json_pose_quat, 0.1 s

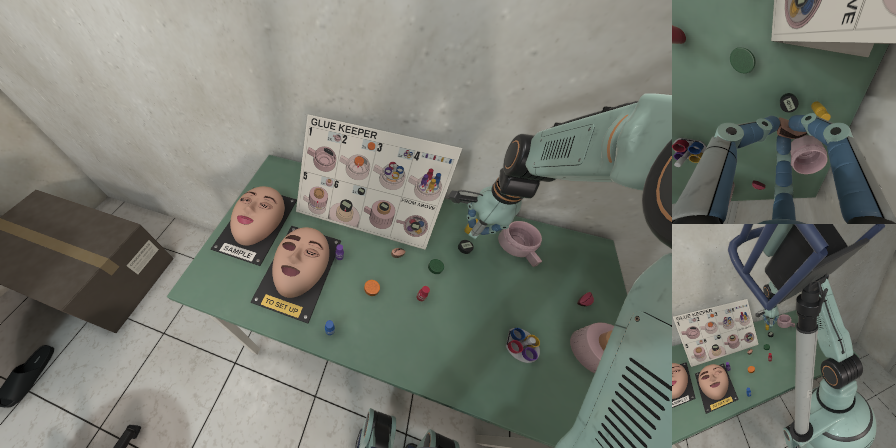R 527 23 125, 10 -1 -100, 91 -40 9, 14, tips 0 -14 146, 13 7 146, -13 7 147. Base. Camera 41 233 707, 55 18 -82, 31 -95 0
{"arm": {"position": [0.527, 0.023, 0.125], "rotation": [0.030, 0.837, 0.545, 0.038], "gripper": 0.014, "thumb": [0.000, -0.014, 0.146], "index": [0.013, 0.007, 0.146], "middle": [-0.013, 0.007, 0.147]}, "base": [0.000, 0.000, 0.000]}

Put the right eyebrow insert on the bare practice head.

{"arm": {"position": [0.498, 0.064, 0.125], "rotation": [0.026, 0.778, 0.627, 0.023], "gripper": 0.000, "thumb": [0.000, -0.008, 0.144], "index": [0.007, 0.004, 0.144], "middle": [-0.006, 0.003, 0.143]}}
